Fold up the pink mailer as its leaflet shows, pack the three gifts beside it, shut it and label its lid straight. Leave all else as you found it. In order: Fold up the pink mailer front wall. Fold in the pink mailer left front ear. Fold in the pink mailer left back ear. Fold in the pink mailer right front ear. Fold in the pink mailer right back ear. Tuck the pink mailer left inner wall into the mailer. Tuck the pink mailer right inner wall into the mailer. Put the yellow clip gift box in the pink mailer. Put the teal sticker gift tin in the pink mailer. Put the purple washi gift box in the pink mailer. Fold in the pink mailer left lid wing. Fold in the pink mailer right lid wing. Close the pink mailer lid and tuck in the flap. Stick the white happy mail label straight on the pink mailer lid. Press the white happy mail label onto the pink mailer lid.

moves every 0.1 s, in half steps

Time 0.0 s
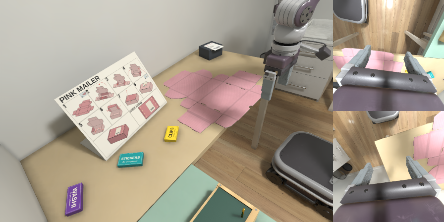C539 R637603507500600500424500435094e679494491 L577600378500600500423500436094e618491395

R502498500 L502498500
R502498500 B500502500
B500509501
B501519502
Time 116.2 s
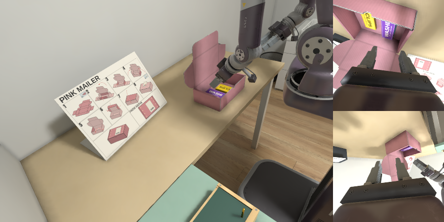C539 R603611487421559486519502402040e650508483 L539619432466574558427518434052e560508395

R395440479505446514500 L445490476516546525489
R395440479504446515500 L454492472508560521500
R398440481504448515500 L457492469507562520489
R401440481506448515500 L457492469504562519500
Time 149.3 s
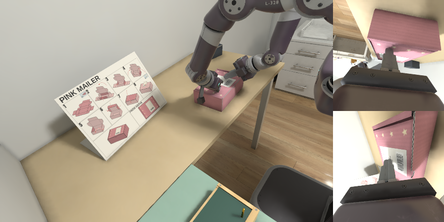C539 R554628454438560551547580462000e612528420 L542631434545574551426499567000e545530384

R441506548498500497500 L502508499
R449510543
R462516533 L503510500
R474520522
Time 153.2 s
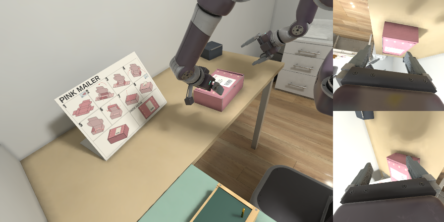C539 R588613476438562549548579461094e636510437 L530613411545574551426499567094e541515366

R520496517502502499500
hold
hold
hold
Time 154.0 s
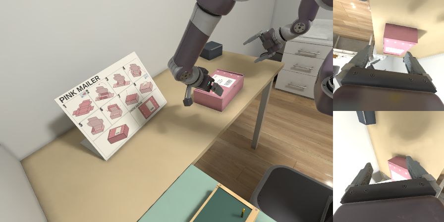C539 R590613478439562550548579462094e637510438 L529612409545574551426499567094e541515365

hold
hold
hold
hold
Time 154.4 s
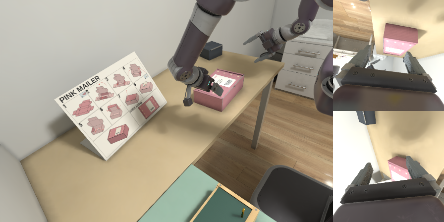C539 R590613478439562550548579462094e637510438 L529612409545574551426499567094e541515365

done
